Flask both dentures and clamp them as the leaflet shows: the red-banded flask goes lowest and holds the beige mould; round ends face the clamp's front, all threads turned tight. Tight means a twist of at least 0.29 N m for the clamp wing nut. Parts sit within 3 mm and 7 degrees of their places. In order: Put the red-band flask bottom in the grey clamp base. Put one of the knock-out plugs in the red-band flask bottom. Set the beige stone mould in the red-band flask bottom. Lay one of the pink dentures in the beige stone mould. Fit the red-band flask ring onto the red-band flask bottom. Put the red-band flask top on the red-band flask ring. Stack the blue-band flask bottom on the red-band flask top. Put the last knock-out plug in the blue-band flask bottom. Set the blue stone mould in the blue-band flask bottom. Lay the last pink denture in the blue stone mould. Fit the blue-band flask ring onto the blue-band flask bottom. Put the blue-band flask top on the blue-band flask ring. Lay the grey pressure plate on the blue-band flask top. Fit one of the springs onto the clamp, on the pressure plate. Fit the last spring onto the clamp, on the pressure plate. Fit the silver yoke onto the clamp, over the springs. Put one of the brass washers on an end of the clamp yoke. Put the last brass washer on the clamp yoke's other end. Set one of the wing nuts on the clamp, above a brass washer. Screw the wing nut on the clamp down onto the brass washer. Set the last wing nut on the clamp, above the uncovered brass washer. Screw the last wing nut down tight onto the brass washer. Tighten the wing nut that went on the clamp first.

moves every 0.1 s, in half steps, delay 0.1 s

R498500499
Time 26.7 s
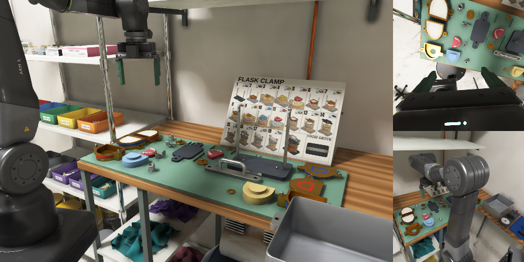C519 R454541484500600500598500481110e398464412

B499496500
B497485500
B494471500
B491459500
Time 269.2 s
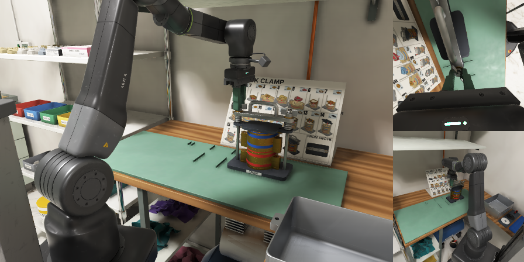C519 R534561478500600500434500425018e467475420

R498504499500532500500
R498504499500522500500
R498504499500514500500
R498504499500512500500
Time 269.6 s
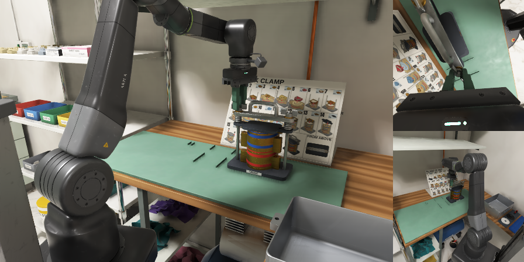C519 R534561478500600500422500438018e467475420

R498504499500510500500
R498504499500510500500
R498504499500512500500
R498504499500514500500
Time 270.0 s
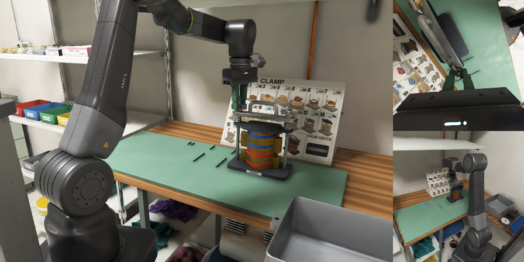C519 R534561478500600500419500441018e467475420

R498504499500516500500
R498504499500516500500
R498504499500514500500
R498504499500510500500
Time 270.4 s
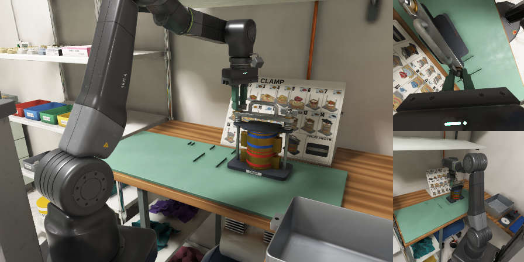C519 R534561478500600500414500448018e467475420

R498504499500510500500
R498504499500510500500
R498504499500510500500
R498504499500516500500
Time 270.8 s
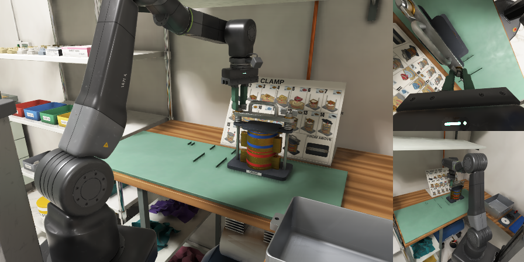C519 R534561478500600500413500451019e467475420

R498504499500520500500
R498504499500518500500
R498498499500498500500
hold
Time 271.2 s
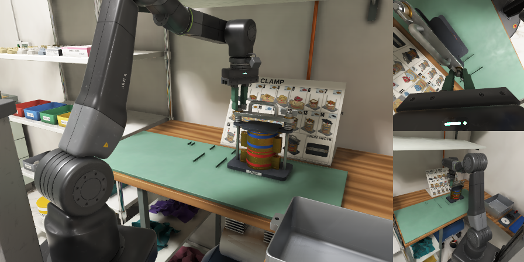C519 R534561478500600500411500455019e467475420

hold
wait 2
R498498499500508500500
R498498499500512500500
hold
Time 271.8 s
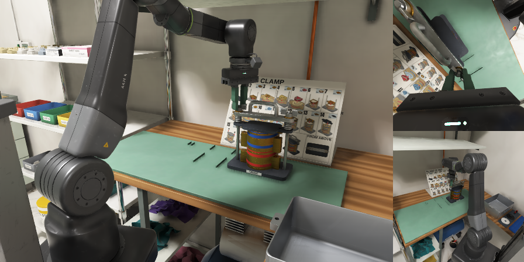C519 R534561478500600500412500453019e467475420

hold
R498498499500508500510
hold
hold
R498498499500508500500
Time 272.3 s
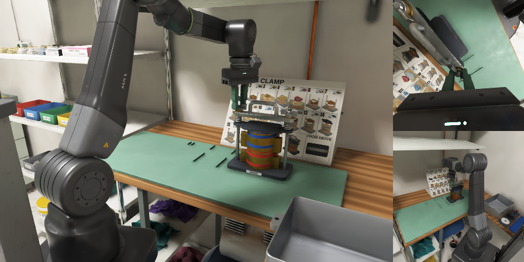C519 R534561478500600500411500455025e467475420

R497496497
R497480497
R499462497501498498500
R504454495501482498500
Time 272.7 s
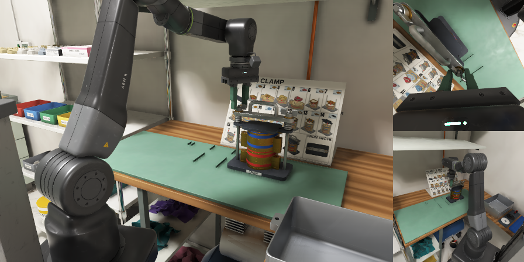C519 R534560478500600500409500458029e467475419

R508458490500462500500
R519466486500436500500
R527476481500412500500
R534486475500398500500
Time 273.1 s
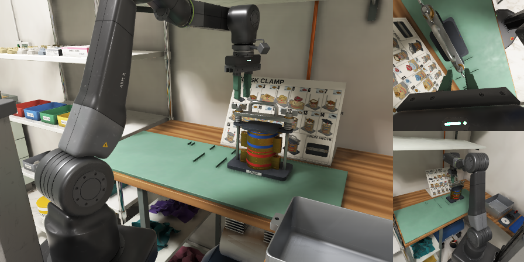C519 R537551476500600500425500434029e467474418

R537494474500394500500
R537496474500392500500
R537498474500392500500
R539498473498392499500
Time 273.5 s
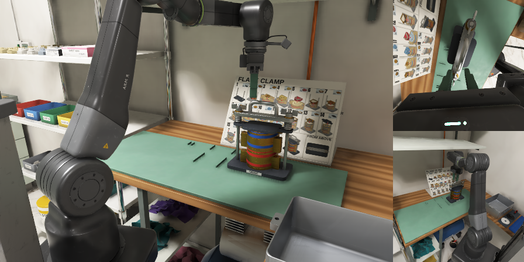C519 R544549472500600500484500401029e471475417

R539498473499392497500
R537498474501392498500
R537500472500392500500
R538498475500392500500
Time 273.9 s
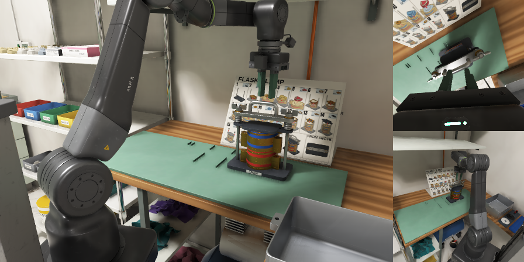C519 R554549466500600500569500428029e476477417

R537498474500392500500
R535504473501392498500
R534510475499394497500
R530514480499404497500
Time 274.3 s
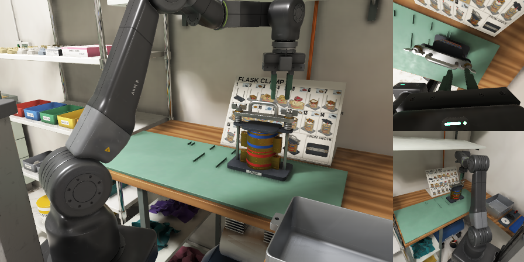C519 R563550460500600501600500501029e482479417

R521522485500422500500
R511530489500450500500
R505536493501478498500
R499538497501494498500
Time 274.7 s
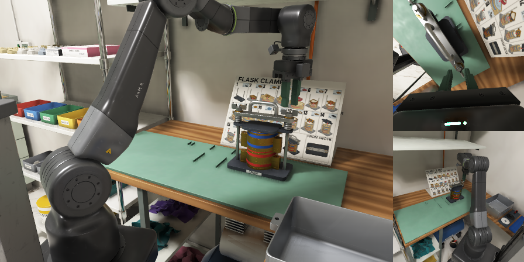C519 R568555457500600500583500555029e486482417

R498532499500498500471
R496518498
hold
hold
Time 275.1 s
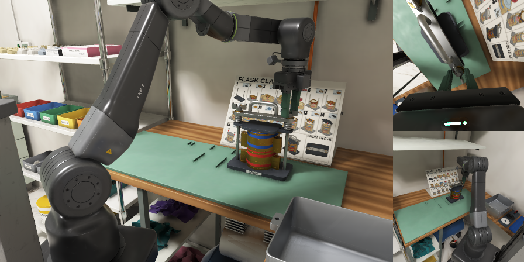C519 R568562457500600500581500558029e487483418

hold
hold
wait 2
R495496496500548500500
R495498496500594500500
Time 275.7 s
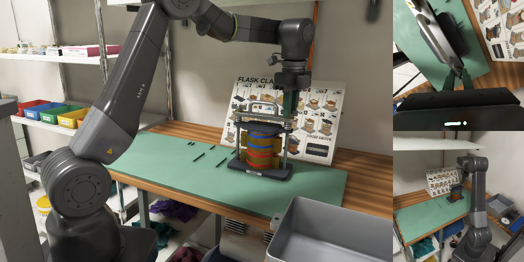C519 R569562457500600500584500555018e487483418

R497498497500610500500
R497498497499612502500
R496498498499614502500
R497498497500612500500
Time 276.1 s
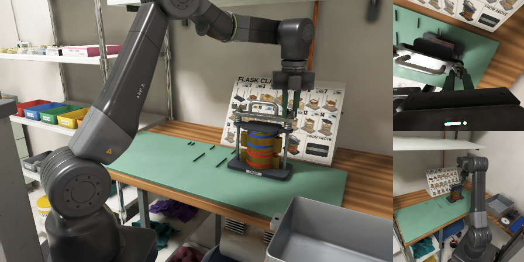C519 R568562457500600500597500476018e487483418

R499498497500610500500
R499498497500606500500
R499498497500594500500
R499498497501578498500
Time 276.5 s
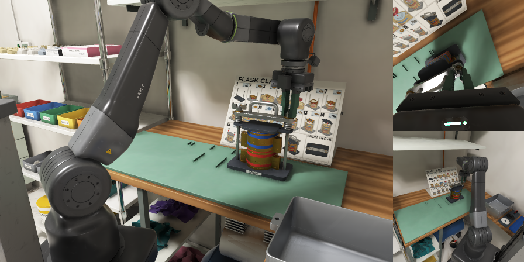C519 R568562457500600500551500414018e487483418

R500498496501564498500
R500498496500554500500
R500498496500544500500
R500498496498536499500
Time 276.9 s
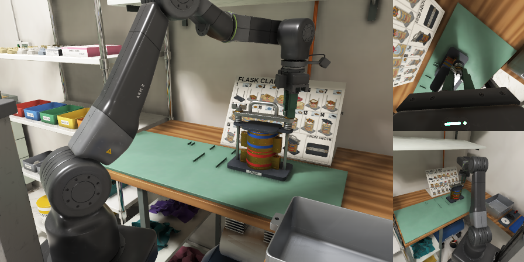C519 R568562458499600501509501400019e487483418

R498498495498530499500
R498498495498526499500
R498498495498518499500
R500498496498510499500
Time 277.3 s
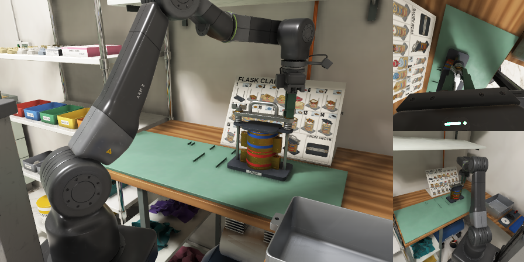C519 R568562458500600501490500401019e487483418

R500498496498508499500
R500498496498508499500
R500498496498508499500
R498498495498508499500
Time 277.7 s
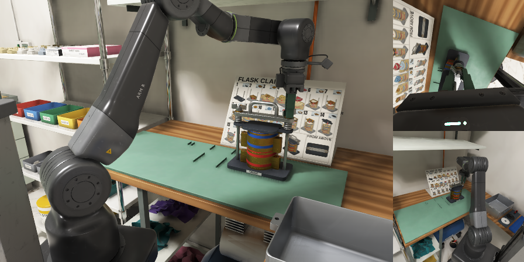C519 R568562458500600500485500401019e487483418

R498498495500512500500
R498498495500516500500
R499498493498518499500
R499498493498518499500
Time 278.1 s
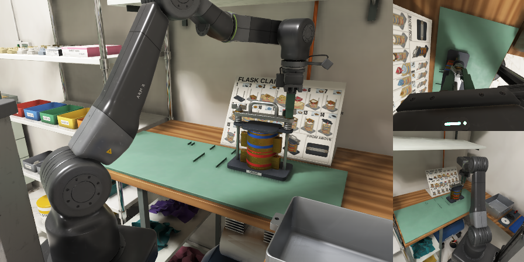C519 R568562458500600501477501403019e487483418

R498498495498518499500
R498496495498518499500
R498496495498520499500
R499496493498520499500
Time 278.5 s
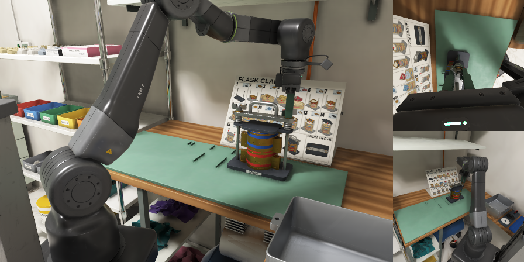C519 R568562458500600501466500406019e487483418

R499496493498518499500
R499496493498518499500
R498496495500516500500
R496498498500500500500
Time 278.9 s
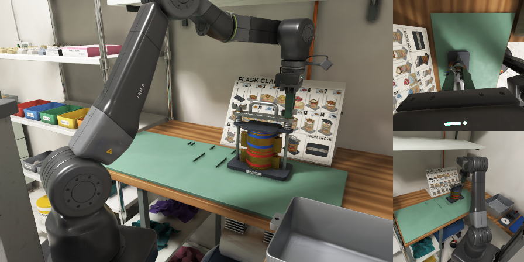C519 R568562458500600500456500410020e487483418

hold
hold
R497498497
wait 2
R497498497500506500500
R497498497500510500500
R497498497500512500500
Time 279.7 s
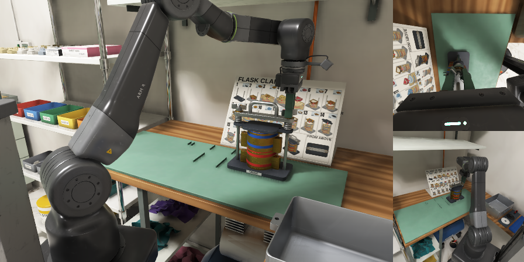C519 R568562458500600500458500409019e487483418

hold
hold
R496498498500508500510
hold
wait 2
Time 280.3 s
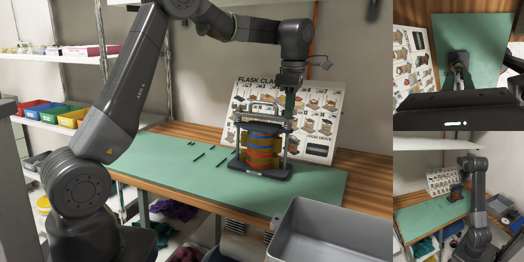C519 R568562458500600500457500410019e487483418

hold
hold
R499492497
R499476497
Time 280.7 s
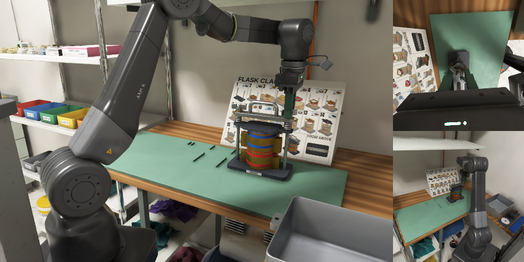C519 R568562458500600500454500411029e487483418

R497462497
R493454495
R488456487500500500540
R476464464500500500540
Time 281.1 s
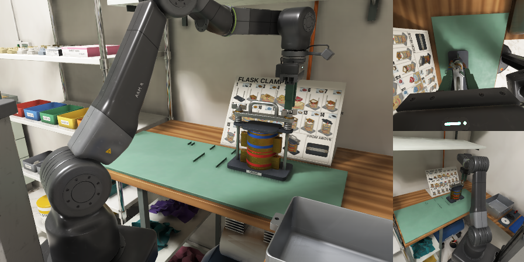C519 R568554457500600500454500411029e486482417

R463472444500500500540
R453480429500500500540
R454490427500500500540
R464500444500500500540
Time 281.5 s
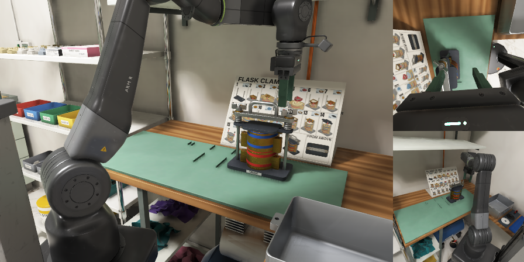C519 R560549444500600500453500411069e478475409

R479504467500500500540
R491504485
hold
hold
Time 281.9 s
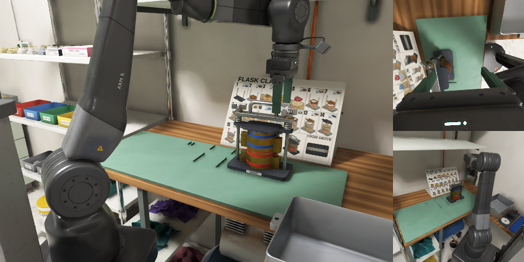C519 R557550438500600501453501412109e472472404

hold
hold
hold
hold
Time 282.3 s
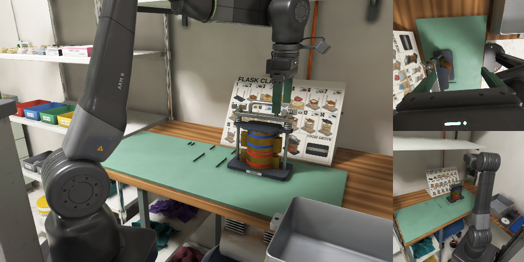C519 R557550438500600500453500411109e472472404

hold
hold
hold
hold
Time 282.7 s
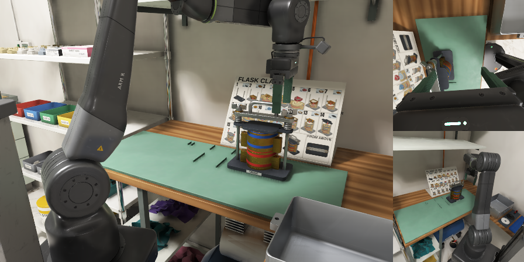C519 R557550438500600500453500411109e472472404

done
